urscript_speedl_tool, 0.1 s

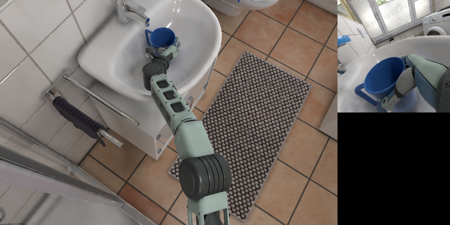R -6 938 671, -33 47 82, 93 1 37, 81, tips 12 -18 99, 18 97 100, 3 94 104, -10 92 101, -23 87 86. Camera 1746, 2 93 36, 100 -2 0

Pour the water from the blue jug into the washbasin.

speedl(in_tool([0.000, 0.000, 0.000, 0.00, 0.00, 0.00]), a=5)
rq_move(4)
set_thumb([0.002, 0.153, 0.009])
set_index([-0.002, -0.085, 0.022])
set_middle([0.001, -0.041, 0.012])
set_ring([0.000, 0.000, 0.000])
set_little([-0.007, -0.010, 0.004])
